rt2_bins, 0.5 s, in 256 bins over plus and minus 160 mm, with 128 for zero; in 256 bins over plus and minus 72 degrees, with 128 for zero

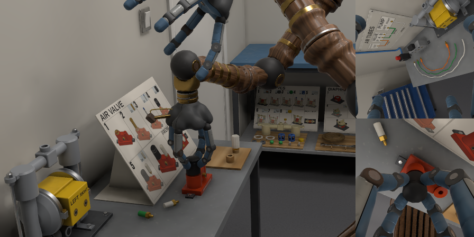R 623 193 99, 0 1 -100, -51 -86 0, 36, tips 0 -26 179, 27 0 179, 0 29 178, -28 0 178. L 647 461 506, 74 28 -61, 2 -92 -40, 195, tips 0 110 179, 110 0 179, 0 -110 179, -110 0 179. Camera 548 1585 705, 7 -94 -32, -100 -5 -7

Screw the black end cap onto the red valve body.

0 127 127 127 128 128 107 228 128 128 128 128 128 128 128 128 128 128 128 128 128 128 128 128 128 128 0 128 128 128 128 128 128 128 128 128 128 128 128
